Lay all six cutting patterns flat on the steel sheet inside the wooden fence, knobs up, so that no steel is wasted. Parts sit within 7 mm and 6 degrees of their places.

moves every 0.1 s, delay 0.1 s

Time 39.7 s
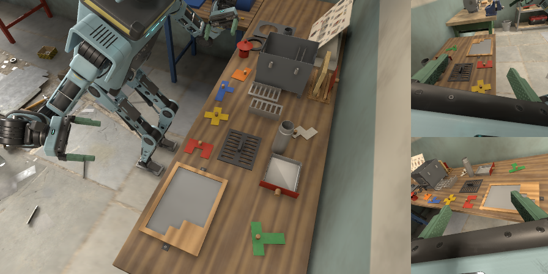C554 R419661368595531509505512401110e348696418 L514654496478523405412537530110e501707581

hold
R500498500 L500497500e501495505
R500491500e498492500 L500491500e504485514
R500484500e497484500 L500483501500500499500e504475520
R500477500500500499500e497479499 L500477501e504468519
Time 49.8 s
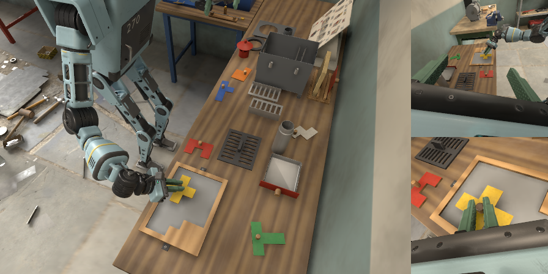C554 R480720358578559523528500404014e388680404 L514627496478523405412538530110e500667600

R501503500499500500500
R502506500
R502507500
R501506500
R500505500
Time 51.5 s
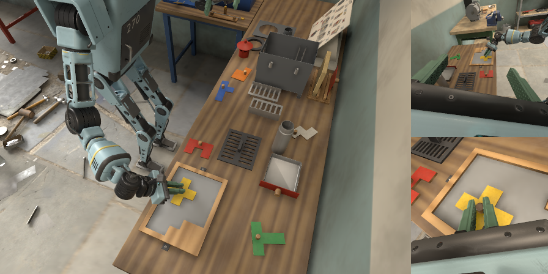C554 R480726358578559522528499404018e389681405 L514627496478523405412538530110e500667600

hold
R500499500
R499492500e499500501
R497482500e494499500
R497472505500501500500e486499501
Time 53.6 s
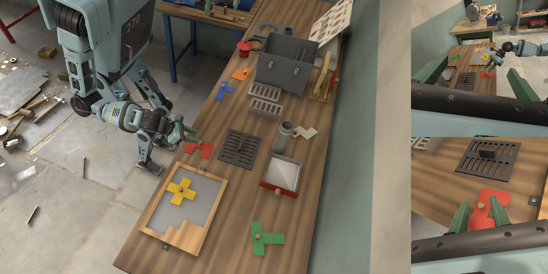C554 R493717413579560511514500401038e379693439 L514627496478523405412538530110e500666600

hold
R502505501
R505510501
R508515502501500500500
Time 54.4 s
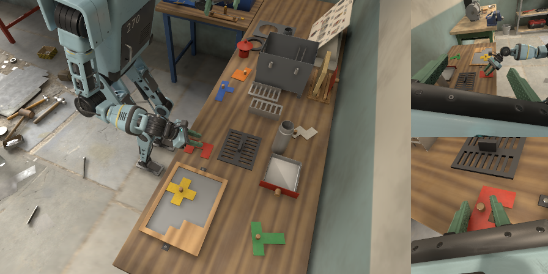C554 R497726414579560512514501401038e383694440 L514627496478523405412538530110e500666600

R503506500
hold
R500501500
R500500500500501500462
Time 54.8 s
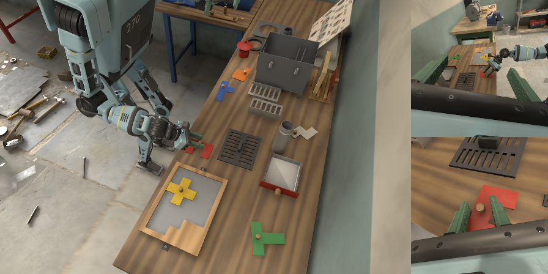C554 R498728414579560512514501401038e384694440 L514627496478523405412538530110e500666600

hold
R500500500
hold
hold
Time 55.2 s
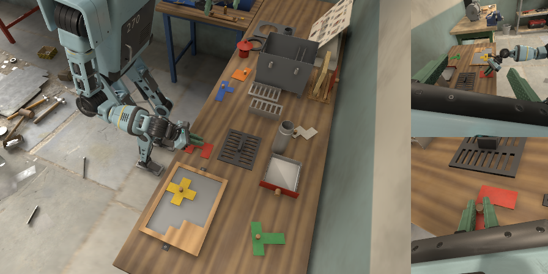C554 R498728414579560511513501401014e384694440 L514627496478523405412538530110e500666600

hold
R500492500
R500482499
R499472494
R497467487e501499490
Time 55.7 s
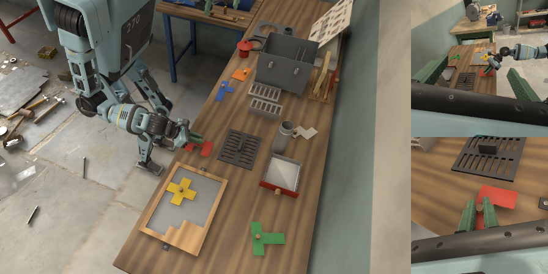C554 R498723414579560511513501401014e384694440 L514627496478523405412538530110e500666600

R493475472e500497482
R489487457500501500500
R487494449500502500500
R487497448
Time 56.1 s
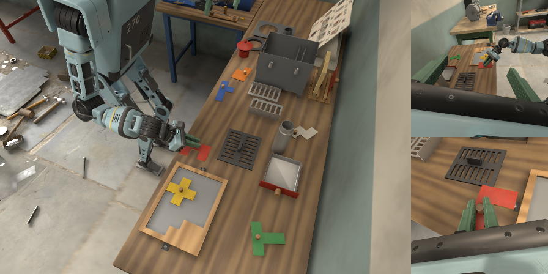C554 R494714399579560510512500401014e383693432 L514627496478523405412538530110e500667600

R487498451500501500500
R488500455500502500500e501492480
R491509467
R494517481
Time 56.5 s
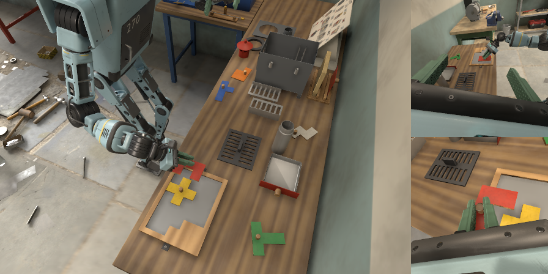C554 R489714379580560509510501401014e383689420 L514627496478523405412538530110e500666600

R497516491
R500510497
R501506500
R500503501
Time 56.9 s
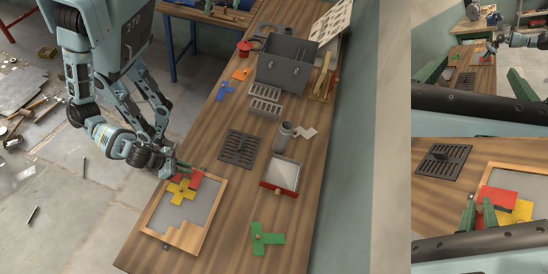C554 R488720375580560508510501400014e383688419 L514627496478523405412538530110e500667600

hold
hold
hold
R500503500
R500506500500501499500
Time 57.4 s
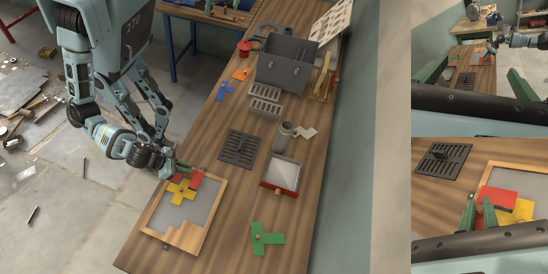C554 R488720375580560508510501400014e384688419 L514627496478523405412538530110e500666600

R500506500
R500505500
R500504500
R500504500
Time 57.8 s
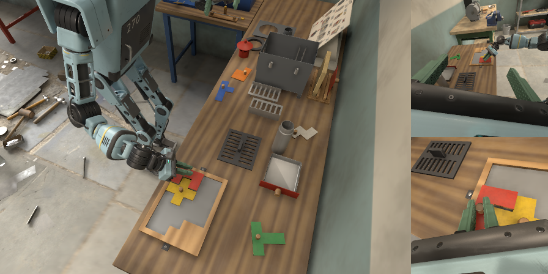C554 R488723375580559507509500400014e384689420 L514627496478523405412538530110e500666600

R500504500
R501504501
R500503501
R500503500
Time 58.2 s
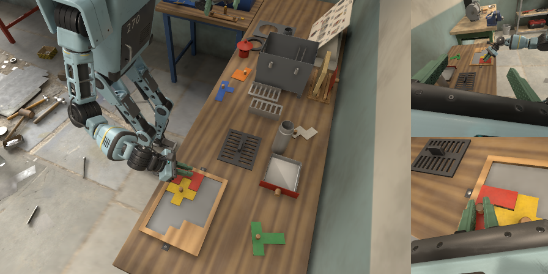C554 R488725375580559507509501400014e384689420 L514627496478523405412538530110e500667600

hold
R500502500
hold
hold
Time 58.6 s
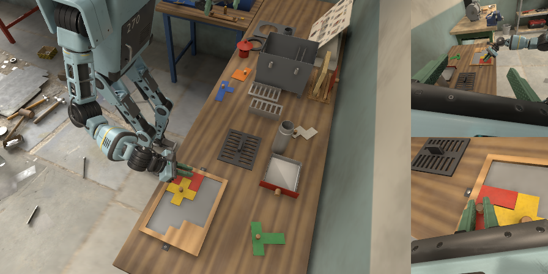C554 R488726375580559507509500400014e384689420 L514627496478523405412538530110e500666600

hold
R500500500500500500511 L501506501501500501460
L501514502503499502460
L502523503504499502460
L503530504505499502460
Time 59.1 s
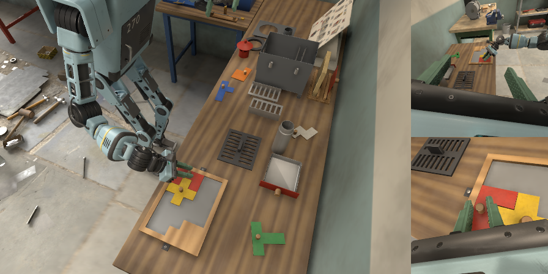C554 R488726375580559507509500400025e384689421 L514630497478525406411536530093e499667601

L505537506506499503460
R500499500 L505542507507498504500
R499492500 L505545507507498504500
R497484500 L505545506507498504500
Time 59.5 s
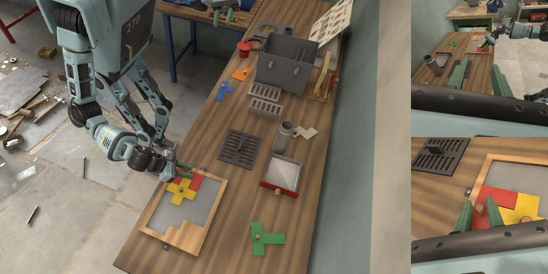C554 R488725375580559507509500400025e384689420 L516645499479532408409529531039e494670605

R496474503e494498499 L505545506507497504500
R496468508e492498500 L505545507507497504500
R498470523500498500500e490500504 L505545507508498504500
R500475537500495500500e490502509 L506545507508497504500
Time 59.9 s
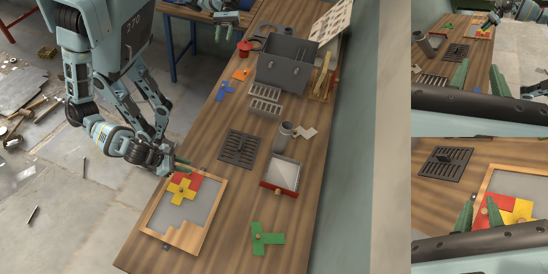C554 R486715377580559507509500400025e381688420 L519665502480540410407520530039e487672609

R502479545500494500500 L506545507507497504500
R503480547500495499512 L505545508507497503500
R502482549501495499500 L505545507507497503500
R502482548500494499500e497505515 L506544507508497503500
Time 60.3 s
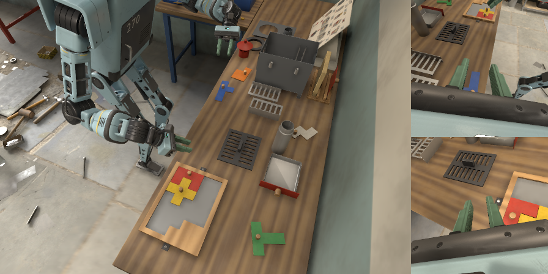C554 R487705396580559513516500401026e377689425 L521685505481548415405511528039e483674610

R502482548500494500500e500505515 L505544507508496504500
R503482548500494500500e502504513 L505543507507496504500
R503482548500494499500e503504513 L504538505506497503500
R502482548501494499500e504505514 L503533503505498502500
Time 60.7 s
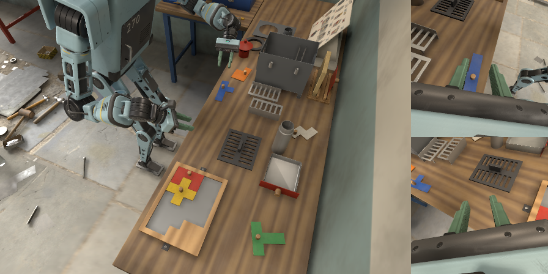C554 R488697417578559520524500403037e376691431 L524704508482556419403503523039e481676609

R502482548501495500500 L502526499503498501500
R502482547500495500500 L500520496502499500500
R502483544500495499500 L499513495
R502484540500495499500 L499507495
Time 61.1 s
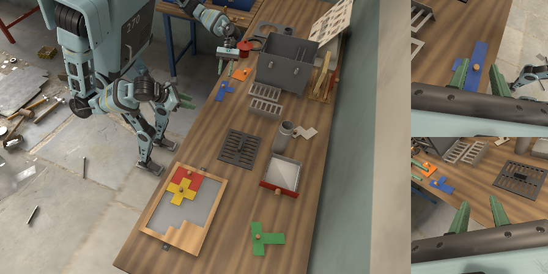C554 R489689438577558526532500405037e379693438 L525717507483560422402500521039e480679606

R501487533500496500500 L500504497
R501490526501496500500
R501493518e508503509
R501496511
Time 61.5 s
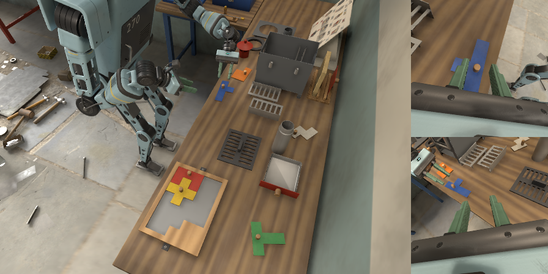C554 R489683453576558531538500407037e384695442 L525719506483560422402500521039e480680605

R500498506500499500500
R500499502
hold
hold
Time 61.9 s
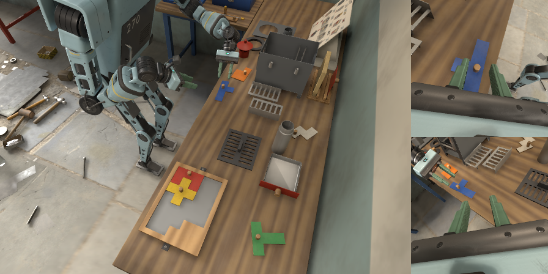C554 R489682456575558532539500408037e385695444 L525719506483560422402500521039e480680605

L499507496
L498515492
L498518490
L499518490500499500500
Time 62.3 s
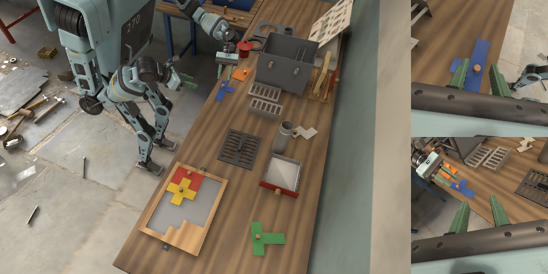C554 R489682456575558532539500408037e385695444 L524722504483560422402500521039e480681603

L499515493
L499511495
hold
hold
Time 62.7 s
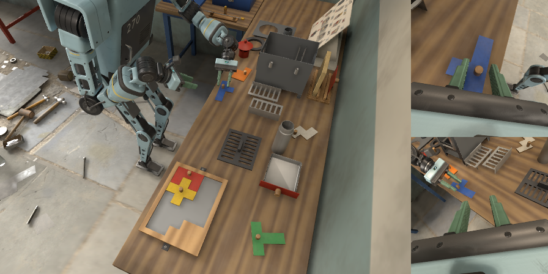C554 R489682456575558532539500408037e385695444 L524728501484560422402500520039e479683599

hold
L500500500500500500461
hold
hold
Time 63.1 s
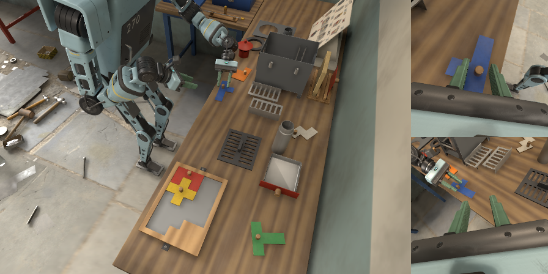C554 R489682456575558532539500408037e385695444 L524728501484560422402500520030e479683599

hold
hold
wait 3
L500493500e498500500
L500486500
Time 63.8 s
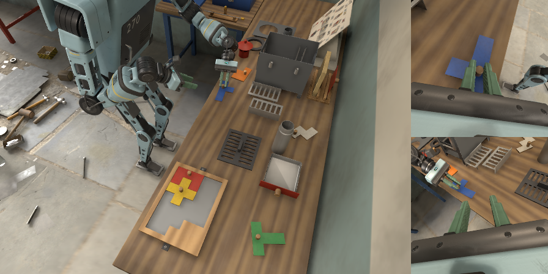C554 R489682456575558532539500408037e385695444 L524728501484560422402500520015e479683598

L500477500
L500472500
L501472500
L500476500
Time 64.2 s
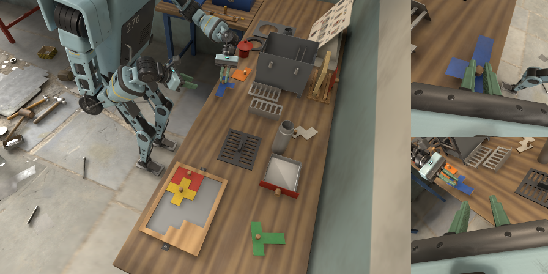C554 R489682456575558532539500408037e385695444 L524719501484560422402500520015e480681601

L500483500
L500489500
hold
hold
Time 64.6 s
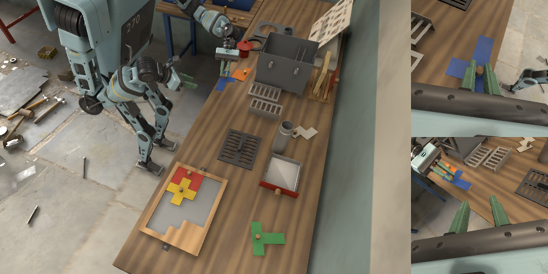C554 R489682456575558532539500408037e385695444 L524711501484560422402500520015e482680603

hold
B500499499
B501497497
B503493494
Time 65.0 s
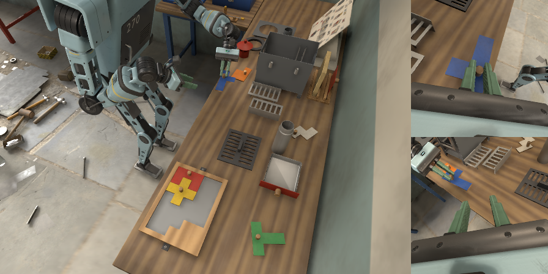C554 R489682456575558532539500408037e385695444 L524711501483560422402500521015e482679602

B505489490
B506485487
B507482484
B508479481
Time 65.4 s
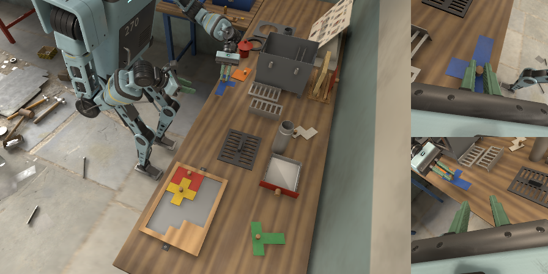C554 R487682448576558530536500407037e383695440 L523711491481560422403500524015e484679596

B509476478
B510473476
B511470474
B512467471
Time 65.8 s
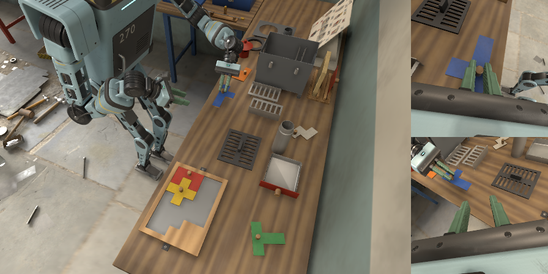C554 R482682431578558524530500404037e378695430 L521711472476560424405500530015e489679580

B512466469
B513465468
L500499500 B514463467
B514462466
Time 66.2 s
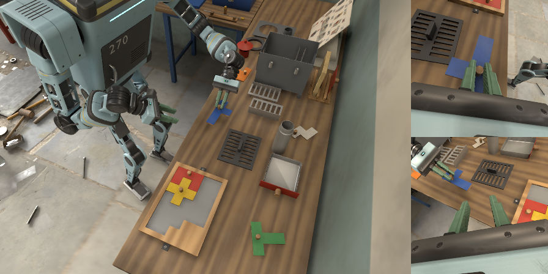C554 R472682408580558517520500402037e369695418 L515711445468560427408500539015e494679556

B514461466
B514461466
B514462466
B514462466
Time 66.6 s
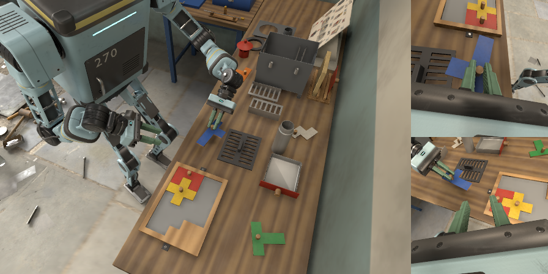C554 R460682384581558508510500400037e358695405 L506711416461560430413500549015e497679529

B513463467
L500500500 B513464468
B512466469
B512468471
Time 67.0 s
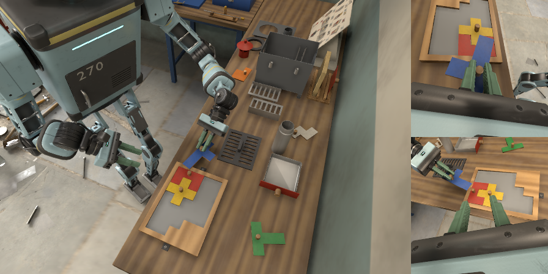C554 R445682362582557500500500400037e346695393 L494711390454560435418500557015e496679503

B511470474
B510473476
B509476478
B508479481
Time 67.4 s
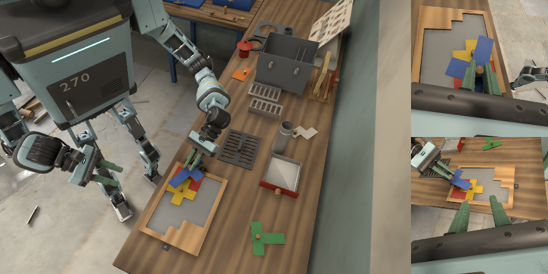C554 R432682346582557494492501400037e336695385 L484711370449560439423500564015e494679481

B507482484
B506485487
B504489490
B503493493
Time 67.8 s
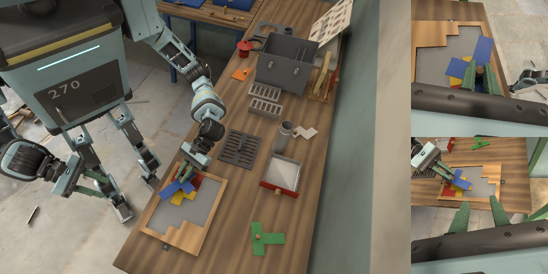C554 R424682337581558490487501401037e329695380 L476711358446560441426500567015e492679468

B502496496
hold
hold
hold
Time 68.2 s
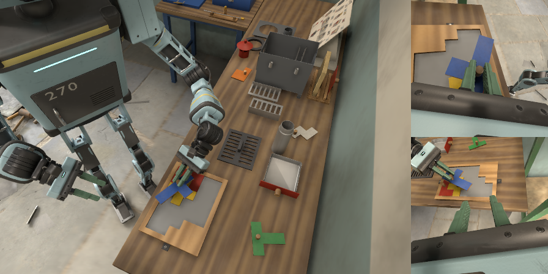C554 R422682336581558489486500401037e327695379 L475711356446560442427500568015e492679465

hold
hold
hold
L497500497500497500500
L493501493500494500500
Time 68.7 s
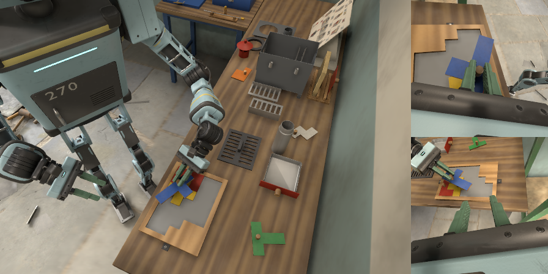C554 R422682336581558489486500401037e327695379 L475711356446560441426500568015e492679465

L488502489500491500500
L485502485500487500500
L482502482500484500500
L480502480499483500500
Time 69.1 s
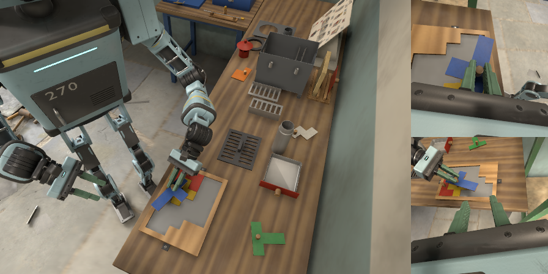C554 R422682336581558489486500401037e327695379 L470712351456561433416499554015e488682465

L481502481499484500500
L484503484500485500500
L489511489500489499500
L493518493500494499500
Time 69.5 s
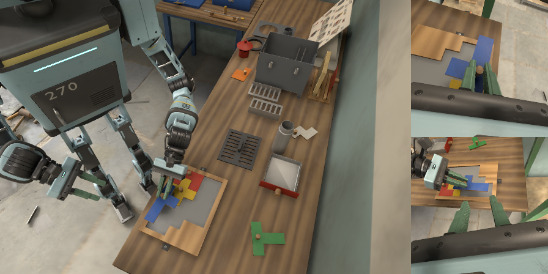C554 R422682336581558489486500401037e327695379 L462714343473560425406500534015e476689462

L497517497500497500500
L499511499
L500506500
hold
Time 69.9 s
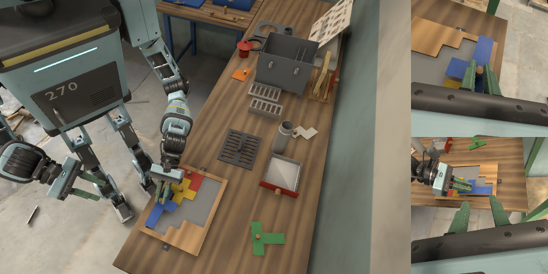C554 R422682336581558489486500401037e327695379 L461720342476560424405500530015e470691461

hold
hold
L501504500
L502507500501500500500
L501507500
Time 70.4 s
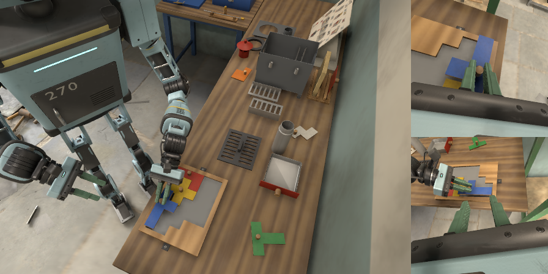C554 R422682336581558489486500401037e327695379 L461721342476560424405500530015e470691461

L500506500
L500505500500500501500
L500504500
L500504500
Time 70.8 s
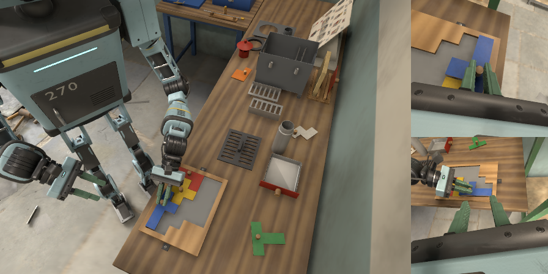C554 R422682336581558489486500401037e327695379 L461724342476561424405499530015e470691461

L500504500
L500504501
L499503501
L499503500
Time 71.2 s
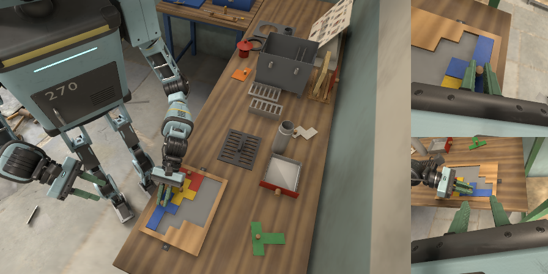C554 R422682336581558489486500401037e327695379 L461725342476561424405499530015e470691461

hold
hold
hold
L500501500500500500511
hold
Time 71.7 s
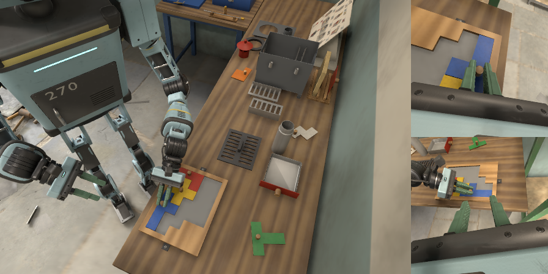C554 R422682336581558489486500401037e327695379 L461726342476561424405499530015e470692461

hold
hold
L501495501
L501487502
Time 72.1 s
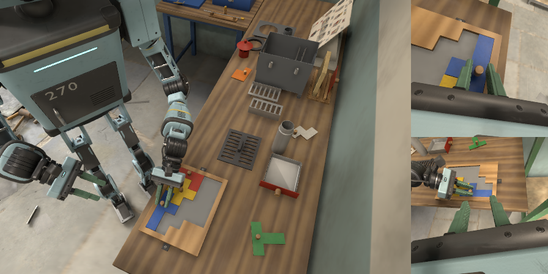C554 R422682336581558489486500401037e327695379 L461726342476561424405499530026e470692461

L502478505
L505469510500498500500
L511471522500493500500
L518483536500488500500
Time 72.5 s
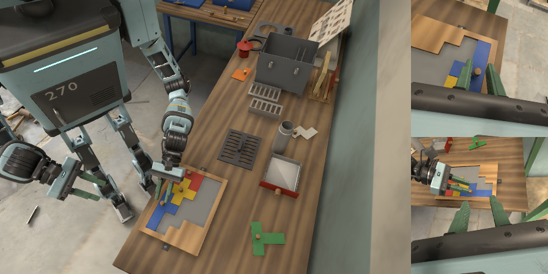C554 R422682336581558489486500401037e327695379 L462717344477561424404499529026e471691463

L524494545500484500500
L526499548500483500500
L526500549499483500512
L526501549499482499500
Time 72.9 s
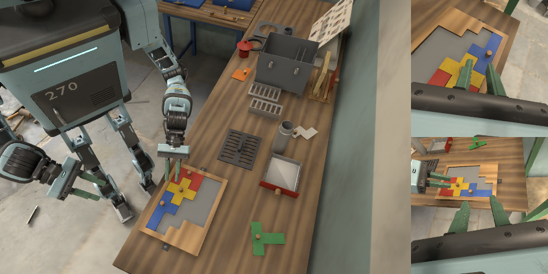C554 R422682336581558489486500401037e327695379 L472713362494561421400499507026e466689482

L526501549500482499500
L525500549500482500500
L526501549500482500500e453488529
L527503549500482499500e442491518
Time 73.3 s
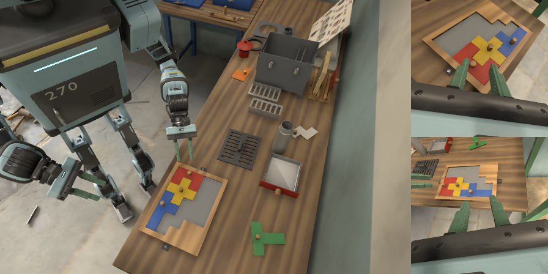C554 R422682336581557489486500401037e327695379 L483713384515560422402499481038e453683502

L528505549500483499500e443491511
L528506550500483500500e452489508
L527505550500482500500
L526503550500482499500e463489502
